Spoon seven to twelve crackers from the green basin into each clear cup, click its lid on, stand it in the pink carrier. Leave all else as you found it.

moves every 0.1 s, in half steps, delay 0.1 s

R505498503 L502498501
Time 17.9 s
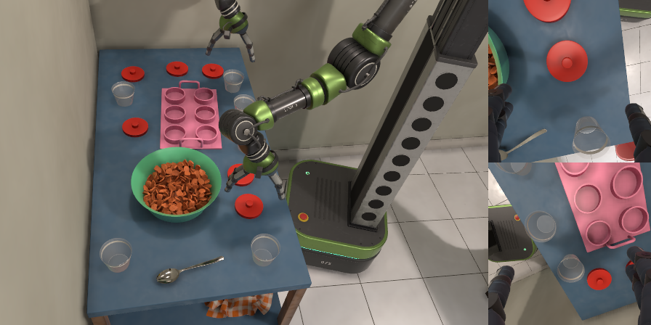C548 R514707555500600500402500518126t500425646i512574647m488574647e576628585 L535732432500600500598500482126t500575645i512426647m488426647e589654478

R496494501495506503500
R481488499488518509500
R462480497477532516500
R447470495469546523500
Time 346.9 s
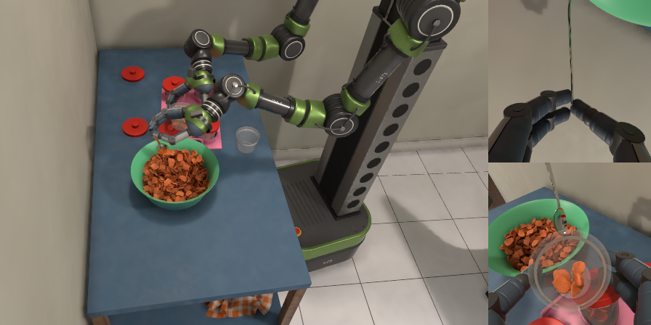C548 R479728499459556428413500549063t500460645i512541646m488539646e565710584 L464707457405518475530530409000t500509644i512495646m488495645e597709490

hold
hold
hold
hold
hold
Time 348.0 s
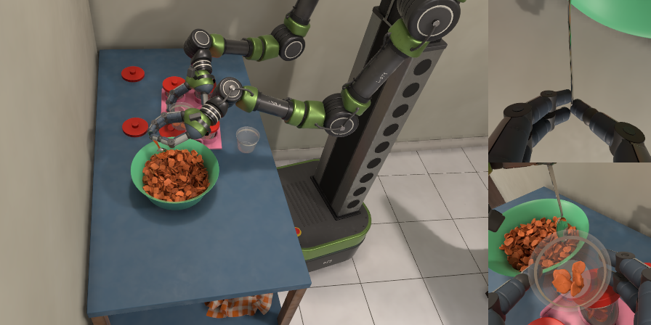C548 R479728499459556428413500549063t500460645i512541646m488539646e565710584 L464710459405518475529527408000t500509644i512495646m488495645e597709490

L510556475
L514548457504500501500
L520528433509498504500
L526508410518496506500
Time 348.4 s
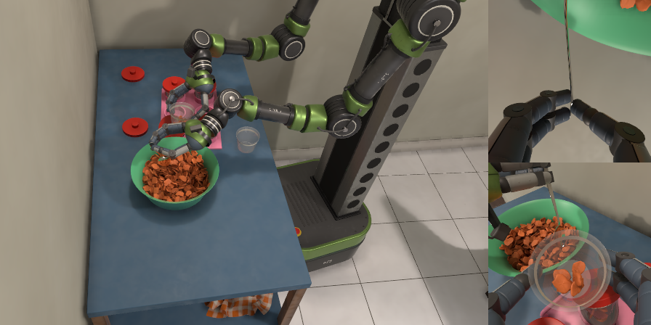C548 R479728499459556428413500549063t500460645i512541646m488539646e565710584 L465719452405518475529529409000t500509644i512495646m488495645e599709489

L533486390533492508500t500475486m500522487
L540476376549488512500
L542494359564488514500
L542526351570488517500
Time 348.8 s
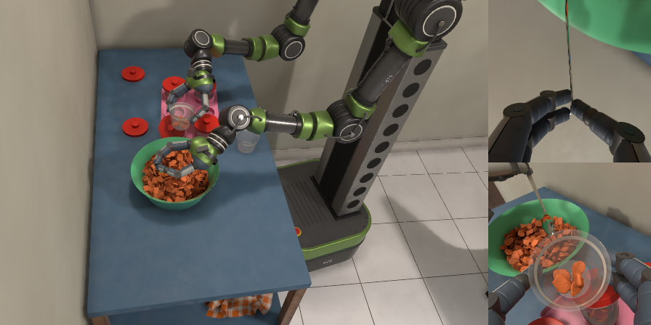C548 R479728499459556428413500549063t500460645i512541646m488539646e565710584 L470717436405518474532548418000t500509644i512495646m488495645e601710485

L535554373566492516500
L527566412552494511500
L513562470
L501548512509498502500
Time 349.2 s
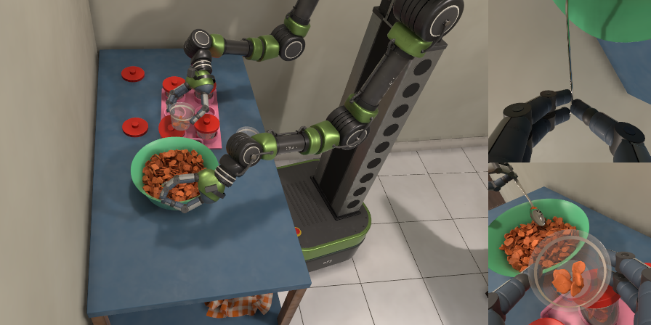C548 R479728499459556428413500549063t500460645i512541646m488539646e565710584 L476726416405519476529576442000t500509644i512495646m488495645e601709478

L491536544494500500500
L486526559485502498500
L483514570480504495500
L482504575480506495500
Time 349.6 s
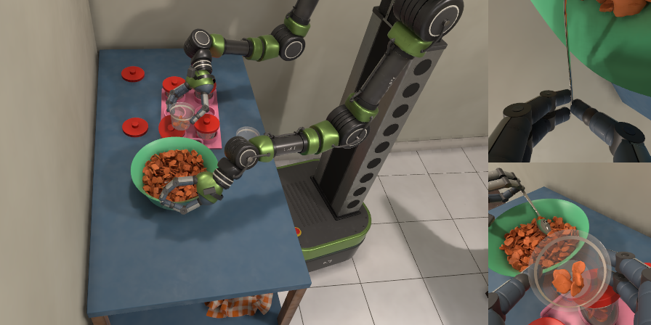C548 R479728499459556428413500549063t500460645i512541646m488539646e565710584 L474732422405519476530574440000t500509644i512495646m488495645e602709480

L487502568489504497500
L491504552500500500500
L497502530513496503500
L503498512522494505500
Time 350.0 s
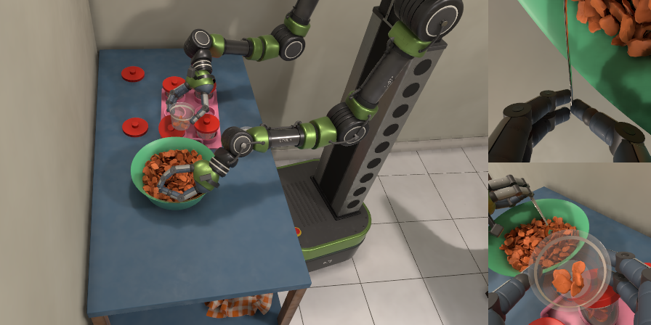C548 R479728499459556428413500549063t500460645i512541646m488539646e565710584 L472733432405519477530570435000t500509644i512495646m488495645e602710483

L508490498526494506500
L512484491527494508500
L514482484531494508500i500521487
L517484479536494509500
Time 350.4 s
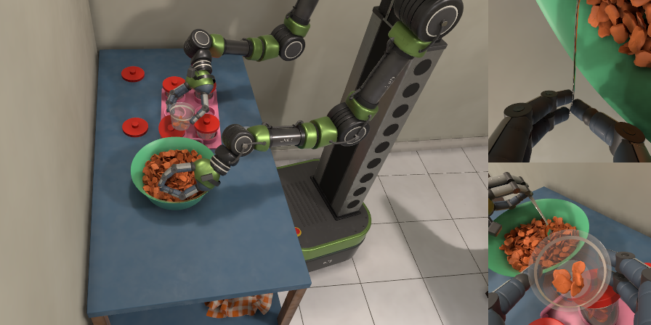C548 R479728499459556428413500549063t500460645i512541646m488539646e565710584 L473732432405519476529581449000t500509644i512496645m488494646e603710482

L521486478539494508500
L527486478539496506500
L537482482536500505500
L546482486531506507500
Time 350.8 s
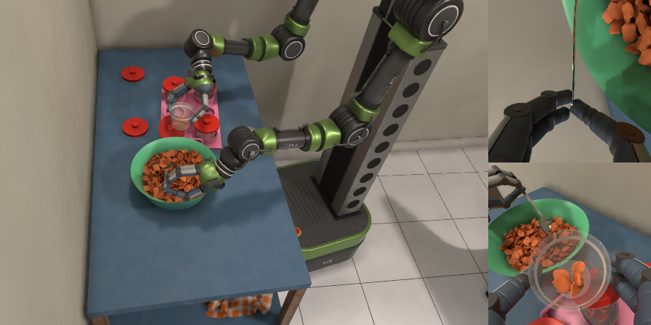C548 R479728499459556428413500549063t500460645i512541646m488539646e565710584 L476730428405520477527591467000t500509644i512496645m488494646e604710481

L554482492522514507500
L555482498514522507500
L549486504508524506500
L539488508502524506500
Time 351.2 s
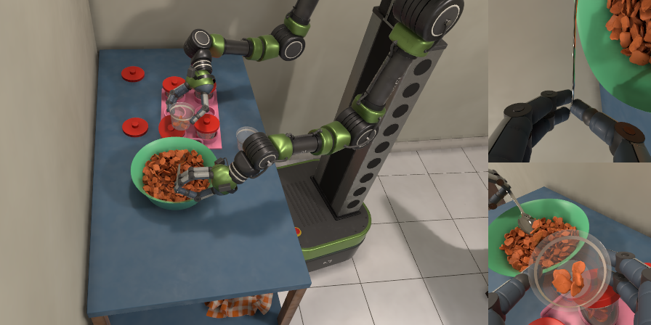C548 R479728499459556428413500549063t500460645i512541646m488539646e565710584 L486727427402518489520595477000t500509644i512496645m488494646e610711481

L525494508
L514496505499508502500
hold
hold
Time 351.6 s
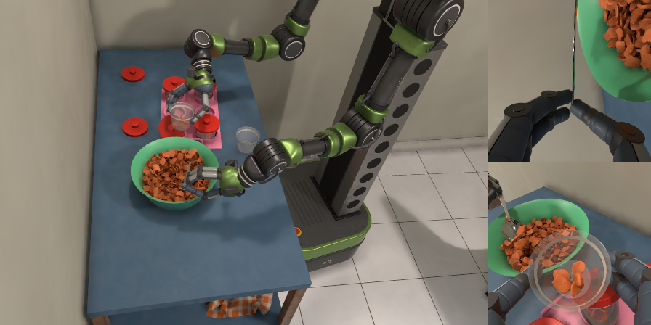C548 R479728499459556428413500549063t500460645i512541646m488539646e565710584 L489726428402517496517595475000t500509644i512496645m488494646e613712482

L501498502
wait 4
L501498502
hold
hold
